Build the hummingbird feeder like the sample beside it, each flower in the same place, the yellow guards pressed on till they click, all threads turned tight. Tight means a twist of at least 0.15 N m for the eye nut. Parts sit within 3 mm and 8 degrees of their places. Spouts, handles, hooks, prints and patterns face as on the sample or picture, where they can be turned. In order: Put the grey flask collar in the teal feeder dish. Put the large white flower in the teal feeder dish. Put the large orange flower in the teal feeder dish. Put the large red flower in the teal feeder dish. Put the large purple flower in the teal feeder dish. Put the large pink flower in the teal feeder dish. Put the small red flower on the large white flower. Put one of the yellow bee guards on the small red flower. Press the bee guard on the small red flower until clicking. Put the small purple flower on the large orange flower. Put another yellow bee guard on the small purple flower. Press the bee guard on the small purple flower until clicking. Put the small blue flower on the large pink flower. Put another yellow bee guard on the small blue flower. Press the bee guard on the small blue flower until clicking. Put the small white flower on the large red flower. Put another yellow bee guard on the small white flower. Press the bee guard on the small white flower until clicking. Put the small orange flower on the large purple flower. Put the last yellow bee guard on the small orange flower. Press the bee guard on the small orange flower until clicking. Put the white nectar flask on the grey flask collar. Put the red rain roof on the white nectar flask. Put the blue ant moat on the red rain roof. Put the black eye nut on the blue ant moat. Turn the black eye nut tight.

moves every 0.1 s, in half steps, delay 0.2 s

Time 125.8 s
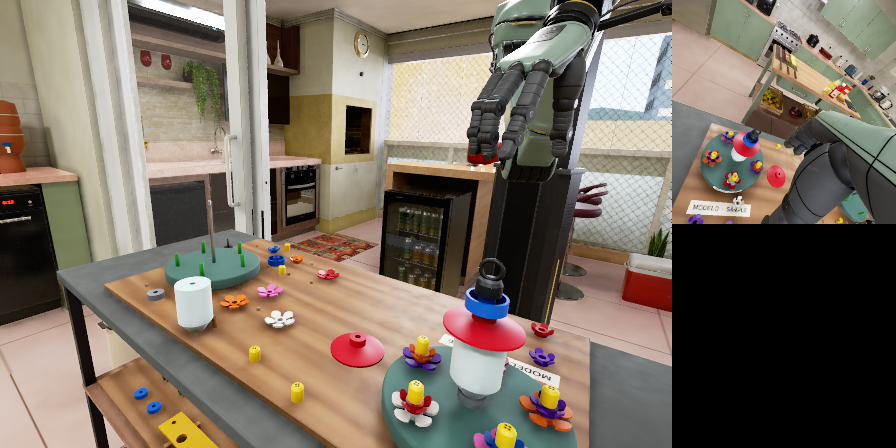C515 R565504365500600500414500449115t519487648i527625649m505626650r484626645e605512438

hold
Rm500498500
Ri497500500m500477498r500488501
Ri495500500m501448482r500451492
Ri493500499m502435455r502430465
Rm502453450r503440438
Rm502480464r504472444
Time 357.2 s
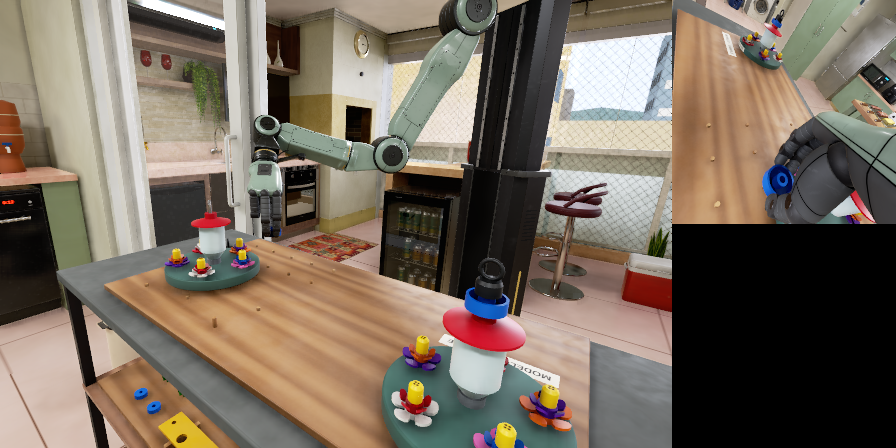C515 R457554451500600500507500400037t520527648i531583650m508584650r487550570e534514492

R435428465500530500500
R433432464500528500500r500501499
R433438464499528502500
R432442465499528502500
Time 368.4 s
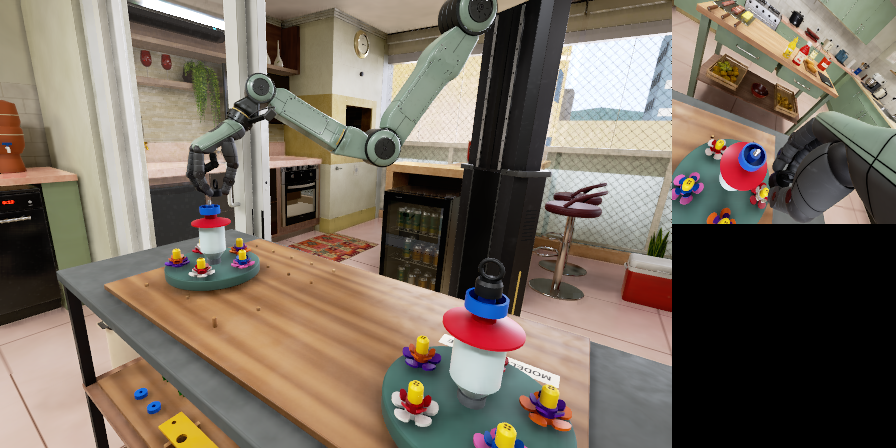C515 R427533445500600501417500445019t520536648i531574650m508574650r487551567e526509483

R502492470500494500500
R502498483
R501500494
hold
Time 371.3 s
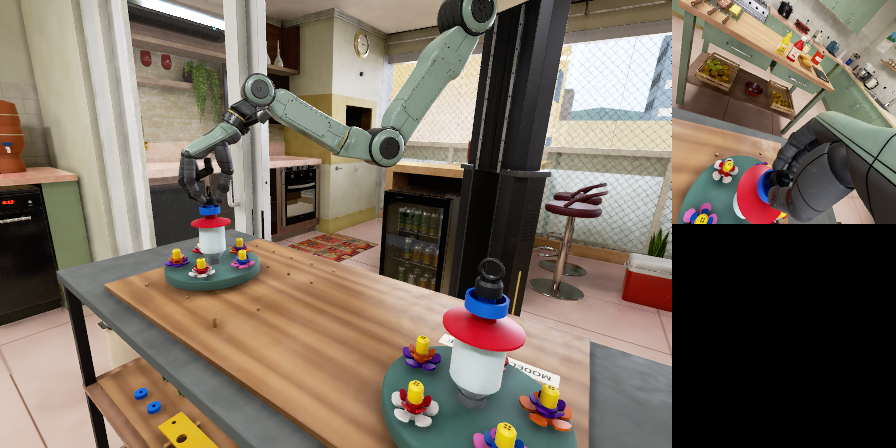C515 R428537435500600499403500474019t520536648i531574650m508574650r487551567e530510478

R502502501500570500500
R502502501500572500500
R500502500503574499500
R500502500503576499500
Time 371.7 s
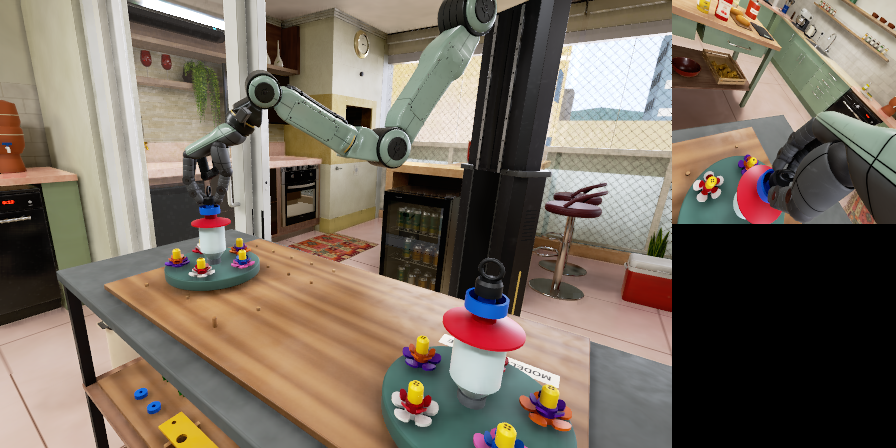C515 R428537435500600499402500521019t520536648i531574650m508574650r487551567e531509471

R502502501500578500500
R502502501500578500500
R501502503501576498500
R501500503501566498500
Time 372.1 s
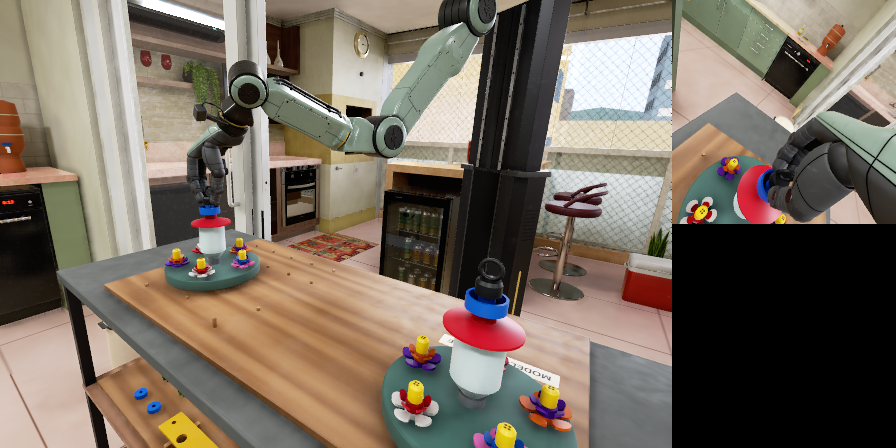C515 R428537435499600499431500572019t520536648i531574650m508574650r487551567e524500461

R500500500501558498500
R499500502500556500500
R501498503500546500500t499507498i499497499m500496498
R501498503500524500500t500501500i500499500m500499500
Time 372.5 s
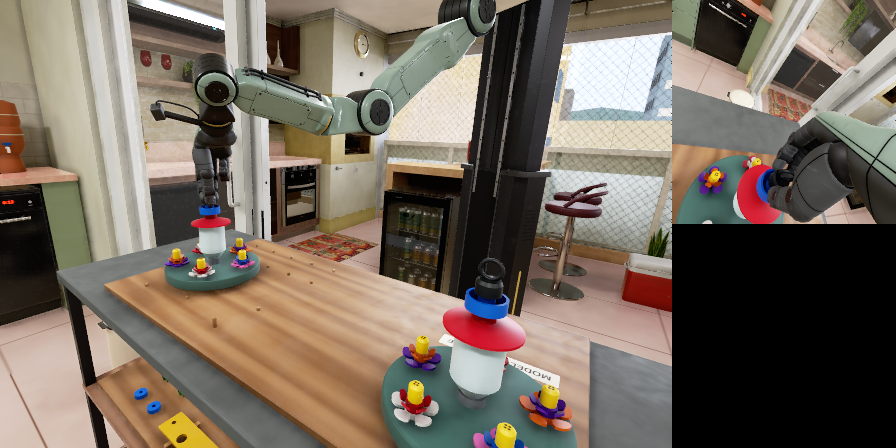C515 R428537435499600500472500596019t520536648i531574649m508574650r487551567e513485453

Rt501500500i500501500m500501500
R502498501498500499500t501500500
R502498501t500500499i500502500m500501500
Rm500502500
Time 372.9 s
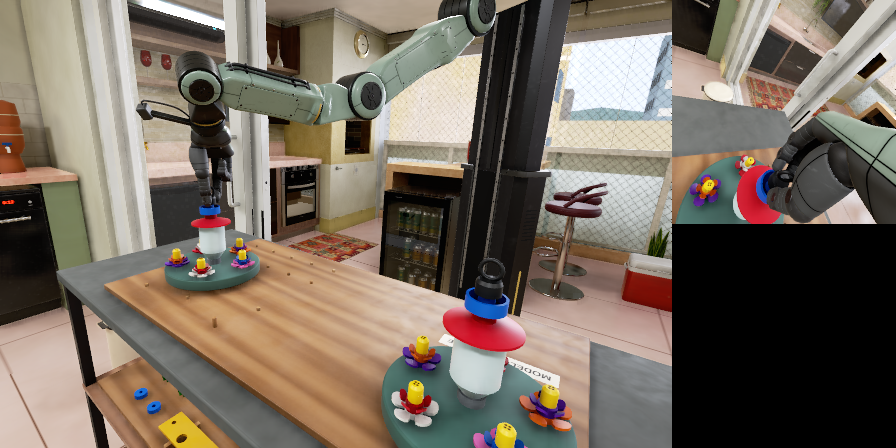C515 R428537436500600500483500598022t521534649i531575650m508575650r487551567e510481452

Rt499497500i500504500m500505500
Rt499496500i500505500m500506500r500498505
Rt499496500i500505500r500497507
Rt499499500r500497508
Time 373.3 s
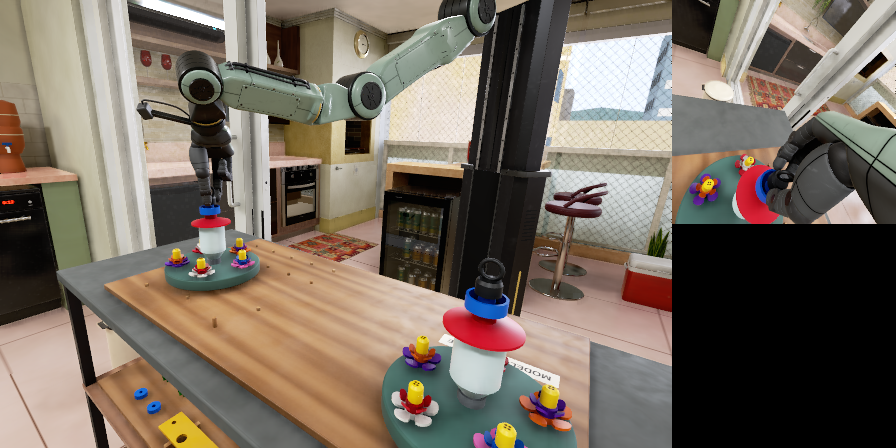C515 R428537436500600500482500598031t520530649i531580650m508580650r487550570e510481452

Rr500499507
Rr500500505
hold
Rm501501500r500500502
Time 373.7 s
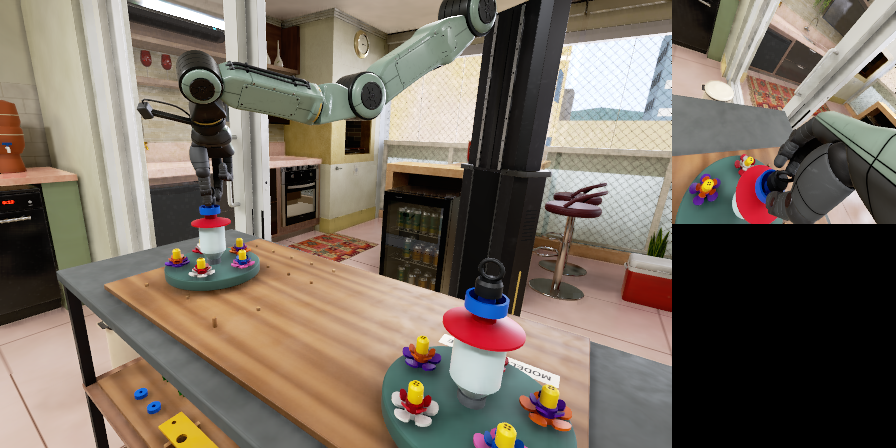C515 R428537436500600500482500598032t520530649i531582650m508581650r487548578e510481452

hold
R499500502498496499500
R496498503490486497500
R495496502484478496500
R492492503482474495500
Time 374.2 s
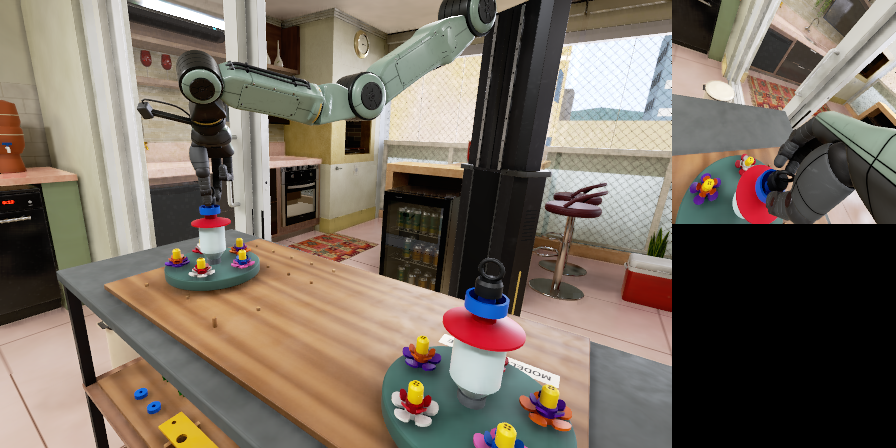C515 R428537436500600498480502598033t520530649i531582650m509582650r487548580e511483454

R492494503480474494500
R493494501481474493500
R493496501482474491500
R491494500482476491500
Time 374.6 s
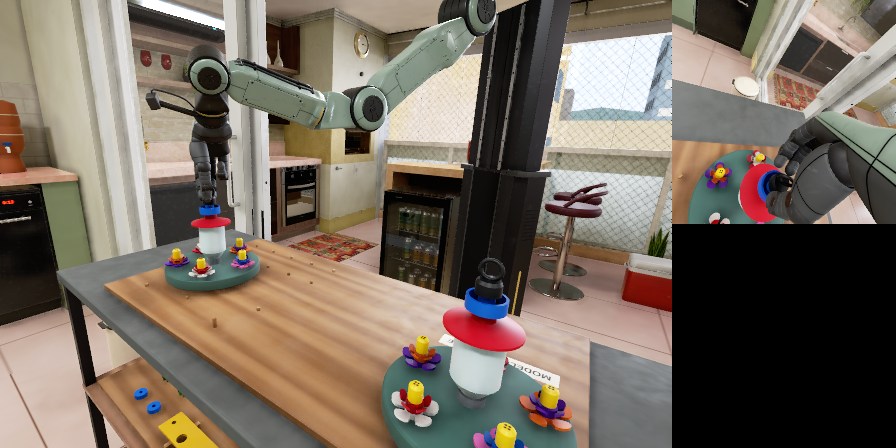C515 R426536435506599485462517591033t520530649i531582650m509582650r487548580e513489460

R491496504486480493500
R485498517493490496500
R482500522498494499500
R479500519500488500500
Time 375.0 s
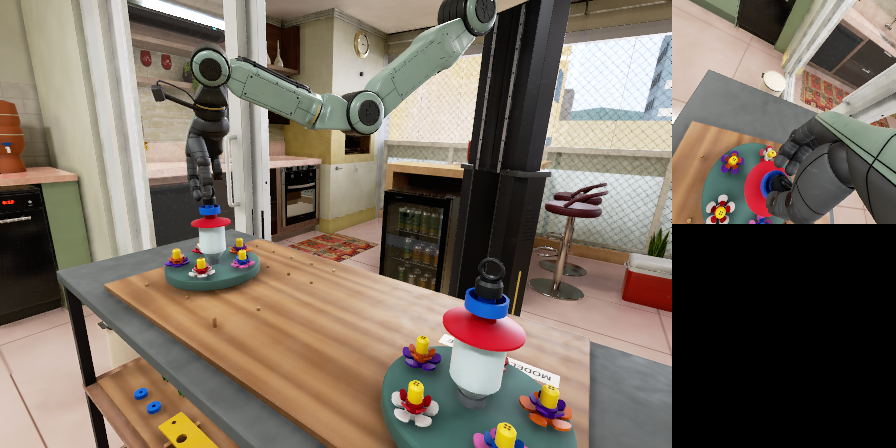C515 R425534436515596476449529581033t520530649i531582650m509582650r487548580e511489464

R482500513500482500500
R486500515500482500500t500503500
R491500518499482502500t500506499
R499498520499480502500t500508499
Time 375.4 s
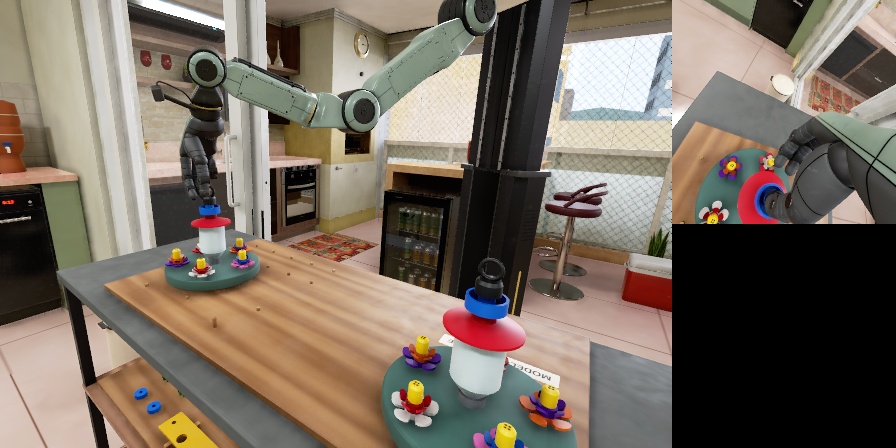C515 R421535439519596477441529575037t520526649i531582650m509582650r487548580e509488466

R508500520500480500500t498510499
R512500515500482500500t495510498
R518502509500480500500t493510498
R520506501500480500500t492509498
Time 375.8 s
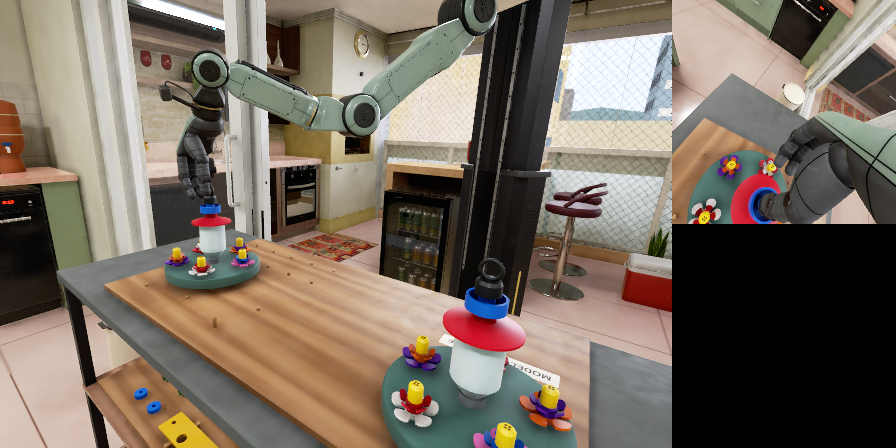C515 R421534442521596480430529565036t525527649i531582650m509582650r487548580e511492469

R519508494501480498500t490506499
R515508488503478499500t488503499
R511510483502478501500t487501499
R503510481500480500500t486499499
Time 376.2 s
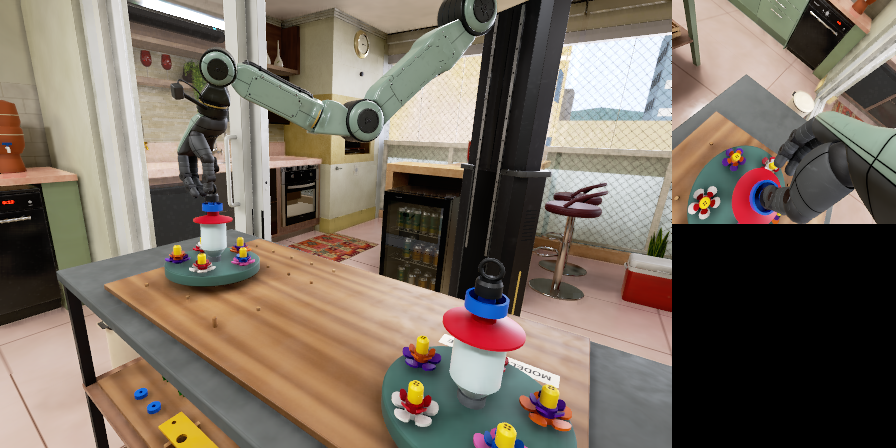C515 R424534439524596484420529553027t525536648i531582650m509582650r487548580e513494469

R495508484500480500500t487498500
R488506487500478500500t489495500
R486504493500478500500t491493501
R484502501500480500500t492492501
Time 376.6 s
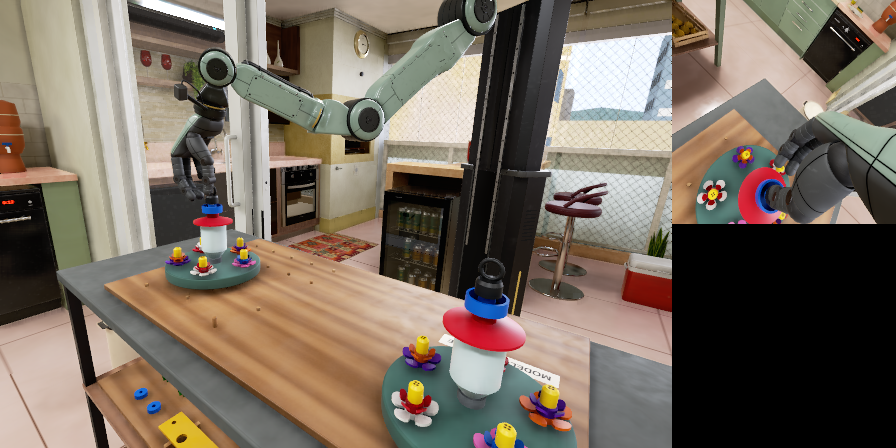C515 R423535435526596487414529542025t519538647i531582650m509582650r487548580e512492467

R483500507499480502500t494494500
R483498511499480502500t496497500
R486498518499480502500
R494500521500480500500t496503499
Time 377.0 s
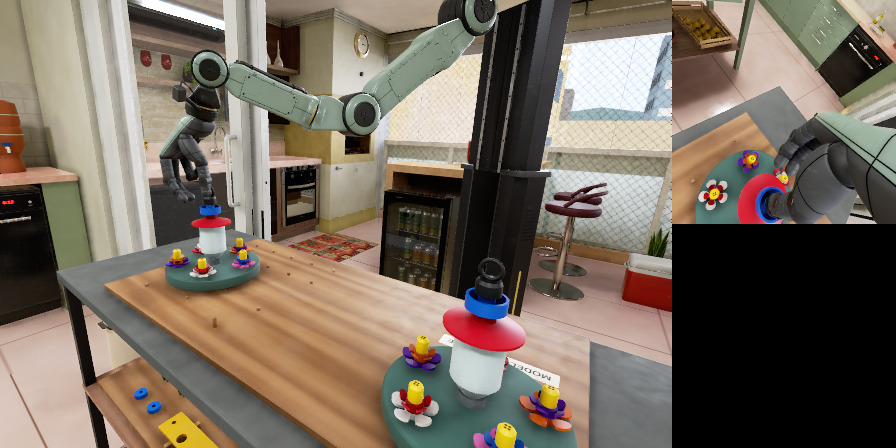C515 R419535435528596492408529527037t516526649i531582650m509582650r487548580e509490468

R504502522500480500500t495502499
R514502516500478500500
R521500508500478500500t498498500
R522500500500480500500t500497501
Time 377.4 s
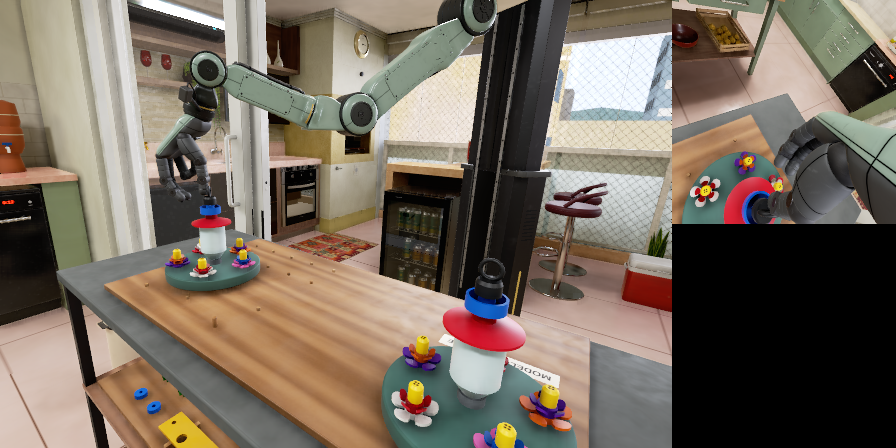C515 R418535438529596496405529514031t515532648i531582650m509582650r487548580e510491471

R521502490498480499500t503498501
R518502482498480499500t505497501
R514502476500480500500t507497501
R509502473500482500500t508498501
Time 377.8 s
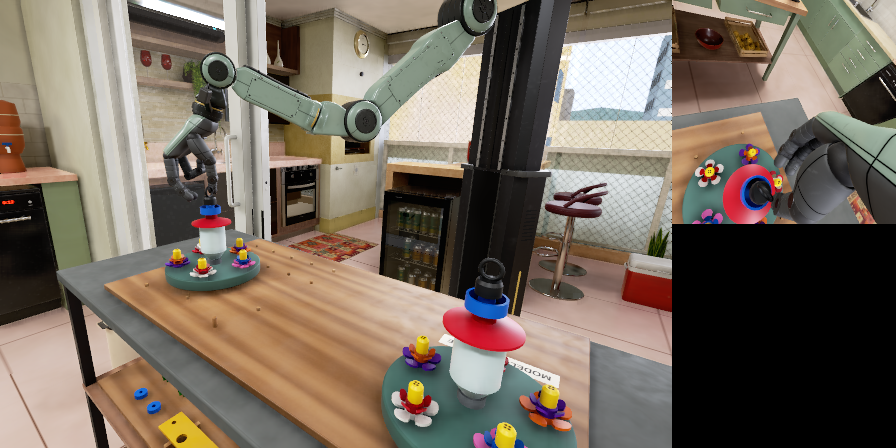C515 R423535438529596501404529497032t513531648i531582650m509582650r487548580e513495472

R503500472500482500500t507499500
R494500472500480500500t506500500
R487500478500480500500t506501500
R480500486500482500500t504504500
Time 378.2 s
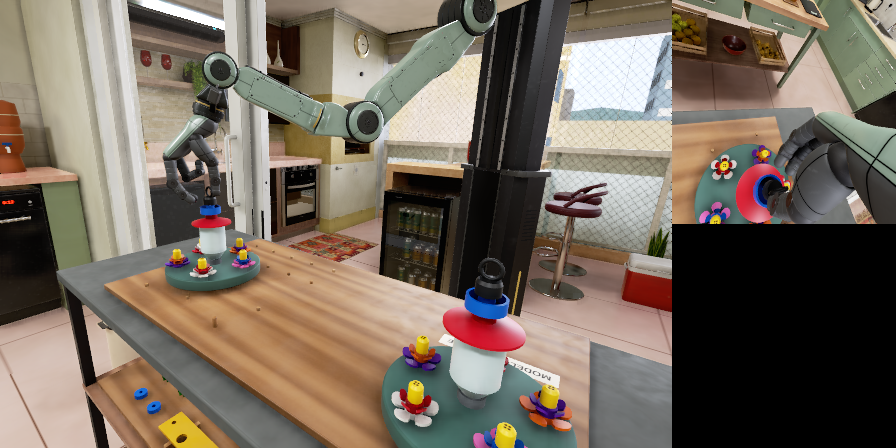C515 R424535433529596505406529484036t518527649i531582650m509582650r487548580e512493470

R479498494500482500500
R479500501500482500500t500506499
R484500505499482502500t499507499
R489500512499480502500t497507499
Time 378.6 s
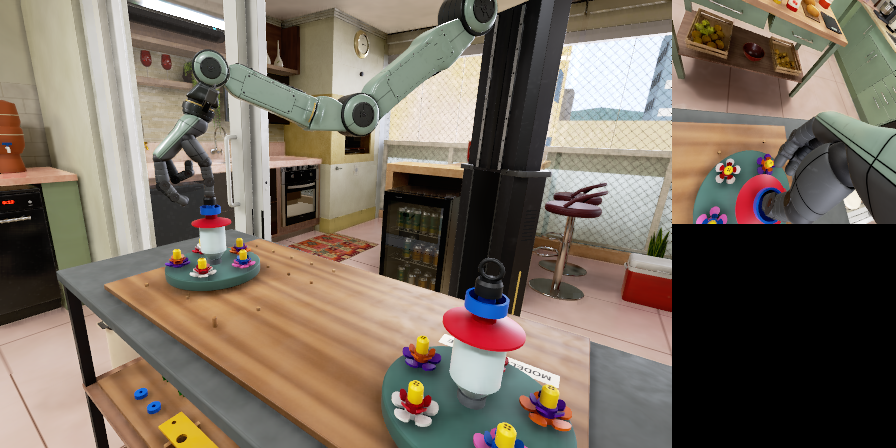C515 R420535430528595510410530469036t524527649i531582650m509582650r487548580e508489469

R495500518500480500500t496505499
R505500521500480500500t495501499
R513500518500480500500t494499500
R520502513500480500500t495496500
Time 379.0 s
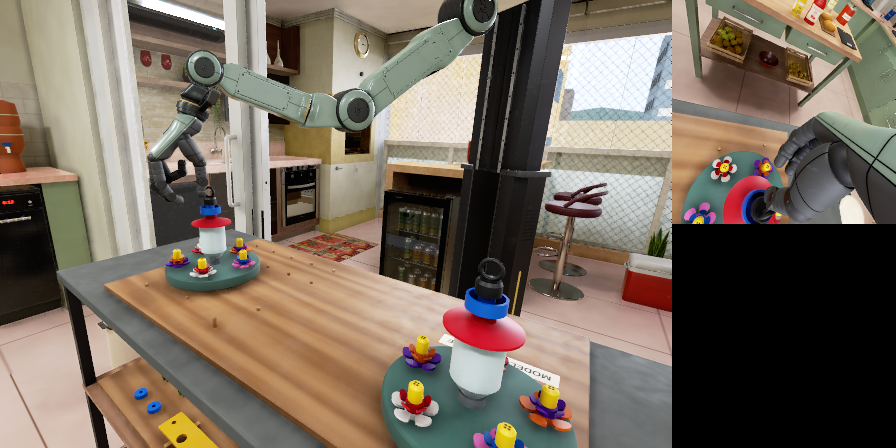C515 R419535433525596514415529455026t523536648i531582650m509582650r487548580e507488471

R524502506498480499500t496493501
R529504497499480497500t498492501
R526502489501480498500t500492502
R521502481500480500500t502493502
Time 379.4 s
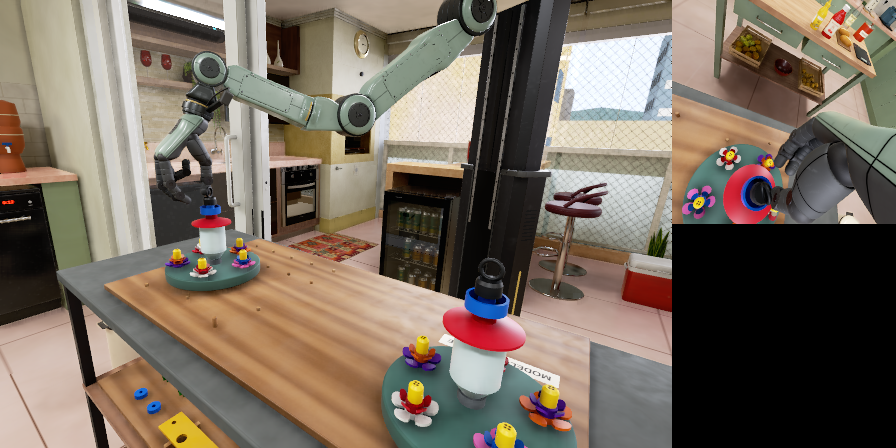C515 R422535434523596517422529444028t517535647i531582650m509582650r487548580e509491473

R517500480500484500500t503495501
R511500483t505497501
Rt506500500
R500500496t506502500
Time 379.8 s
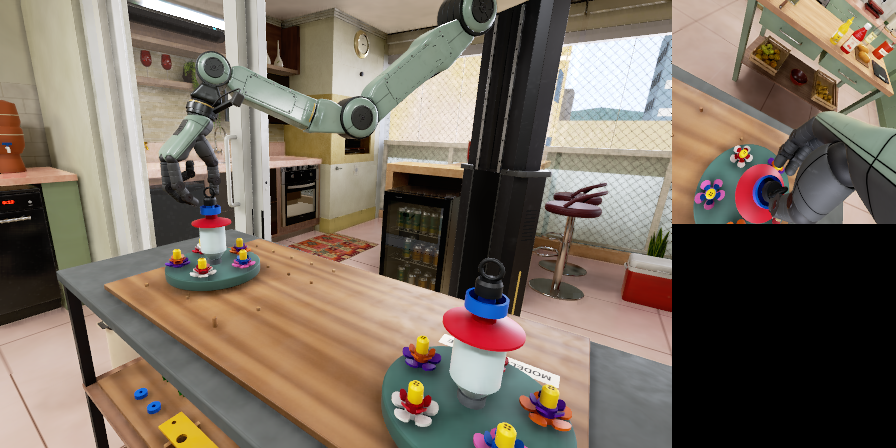C515 R426535431521596520430529434037t515526649i531582650m509582650r487548580e510492471

Rt505504500
R501500498t504505500
Rt503506499
Rt502506499
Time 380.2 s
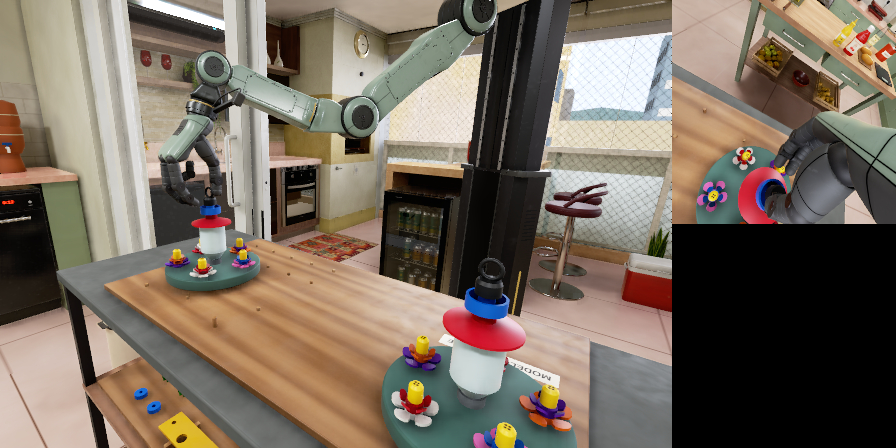C515 R426535430521596520430529435037t520526649i531582650m509582650r487548580e510492471

Rt502506499
Rt501506499
hold
hold
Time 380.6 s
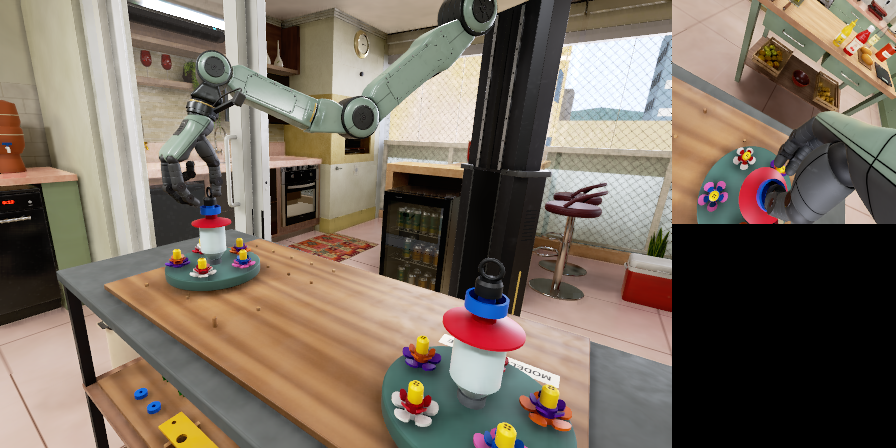C515 R426535430521596520430529435034t521529649i531582650m509582650r487548580e510492471

Rt501505499
R503498499498500504500
R513496502489500512500t500505499
R522494505481498520500
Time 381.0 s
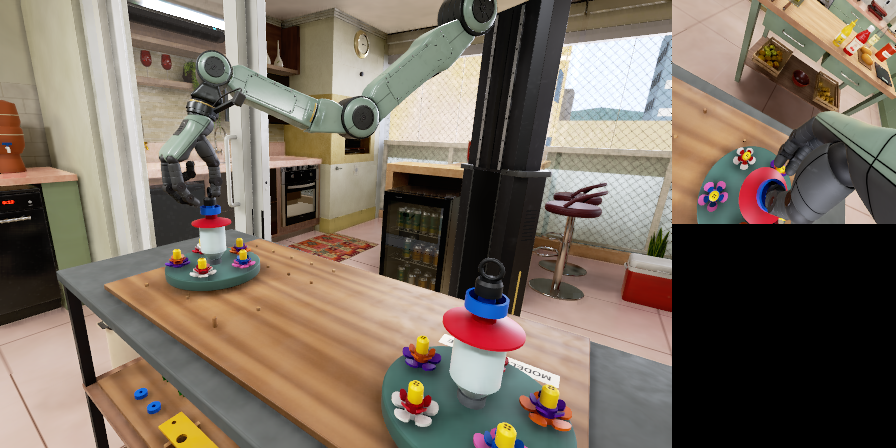C515 R426535430521596520430529435033t521530649i531582650m509582650r487548580e511493471

R521492511481494520500t500503500
R511490517483488516500t499499501i500499500m500498500
R503494520485484512500t499501501i500496500m500495500
R499496520487484512500
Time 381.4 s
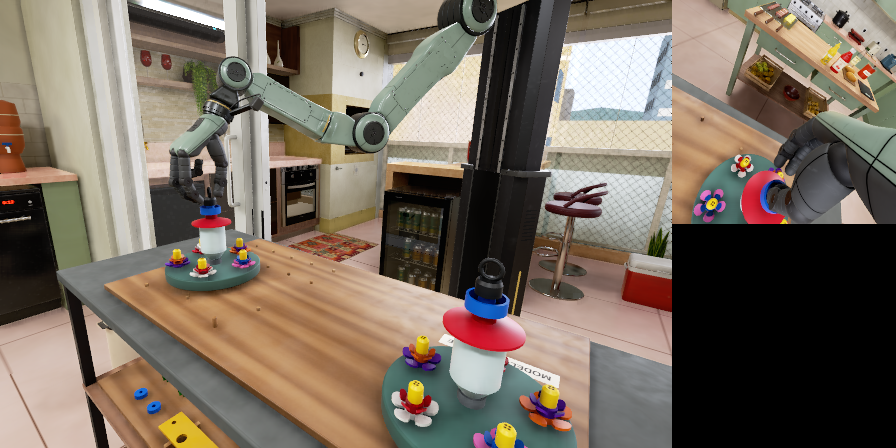C515 R429534431507599508430511430028t521535648i531582650m509582650r487548580e520503478

R499498511492490507500t500503499i499499500m500498499
Rt500511497i499496499m499495498r500500498
Rt499500500i500501500m499500500r500501500
Rt500505499i500497499m500497499r500500499
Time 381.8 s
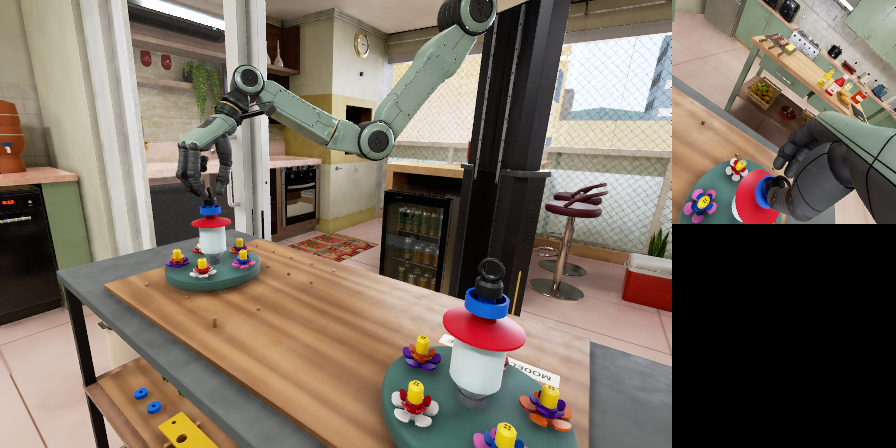C515 R429533434500600500436500423023t520536648i531578650m509577649r487548580e522506482

Rt500495502i500501501m500501501r500500501
Rt500500501i500497501m500497501
Rt500501501m500497501
Rt500505500i500495500m500496500
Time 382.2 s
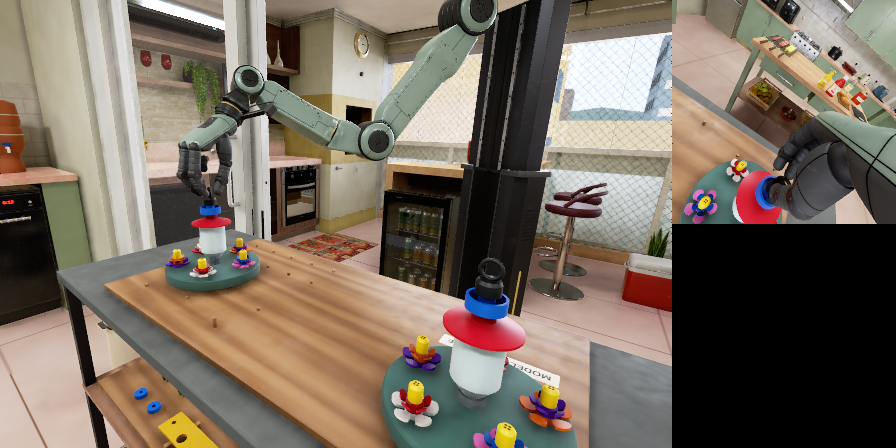C515 R429533434500600500436500423018t520539648i530577650m508575649r487548579e522506482

Rt500505500i500494500m500495500
Rt500504500i500494500m500495500
Rt501511497i499494498m500495498r500500499
Rt499500500i500498500m500499500r500500501
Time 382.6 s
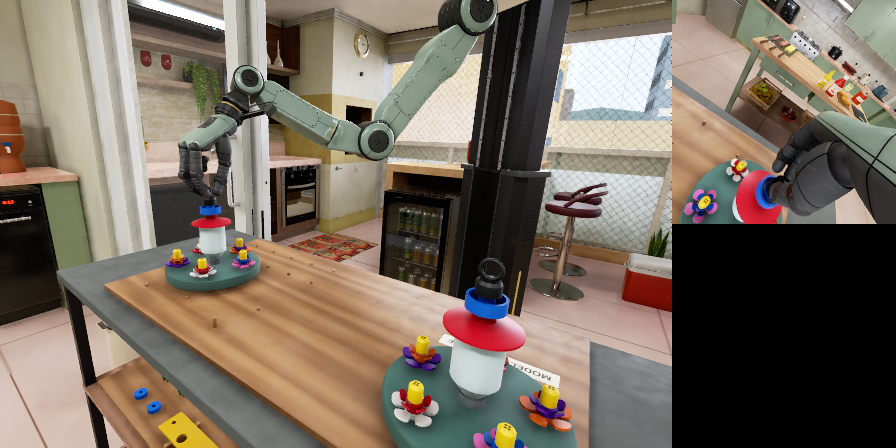C515 R429533434500600500436500423009t520543649i531571650m508570650r487548580e522506481

R500500500500512500500t499499500r500500501
R498498499500528500500t500498500i500499500m500501500r500500501
R498500499500536500500t500499500i500499499m501500500
R499500497499536502500m500499500
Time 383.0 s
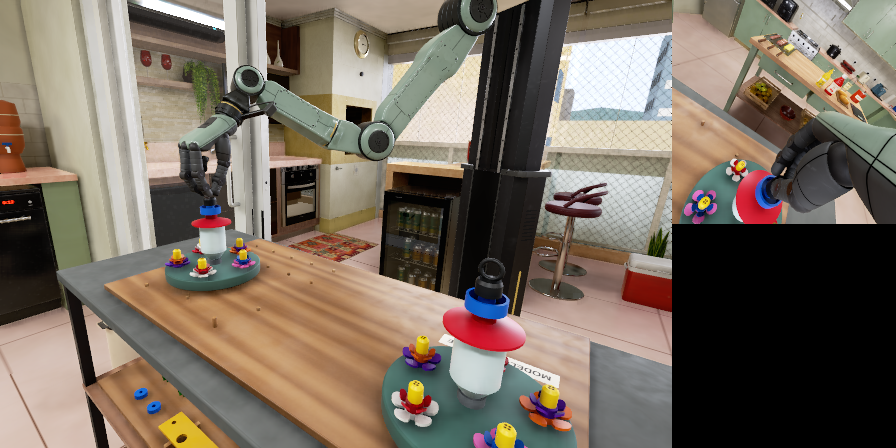C515 R429533434500600500429500430004t519545648i531568650m508568650r487548580e524507481

R499500497500536500500t500499501m500500501
R498498499500536500500i500500501
R497500501500534500500
R498502499502534501500
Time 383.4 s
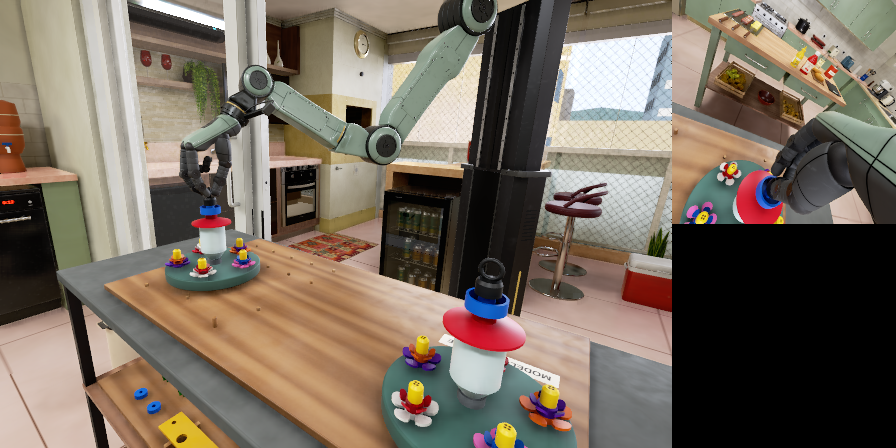C515 R428533434500600500412500453005t519544649i530568650m508568650r487548580e528509479

R498500499502536501500
R498500499500536500500
R498500499500536500500t500502499
R496500498502534501500m500499499
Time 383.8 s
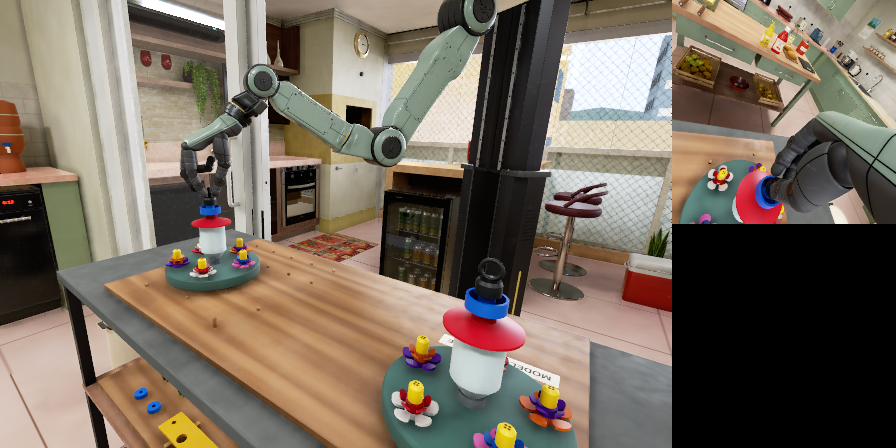C515 R428533434500600500402500478006t519543649i530567650m508569650r487548580e529509476

R496502498502534501500
R498500499500536500500t501503499m500498499
R497500501500536500500
R497500501500534500500t501504499
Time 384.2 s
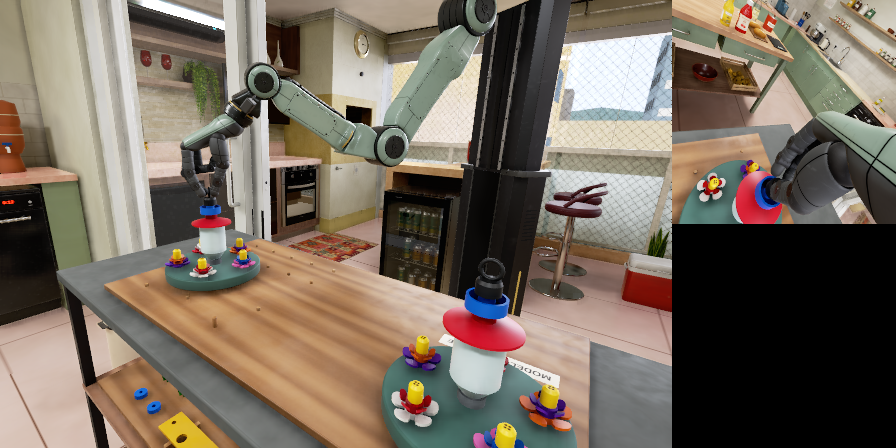C515 R428533434500600500400500502006t519543649i530567650m508568650r487548580e530508472

R497498501500534500500
R497500501502536501500
R498500499502536501500t501504500
R497500501501536498500t501501500i500498500
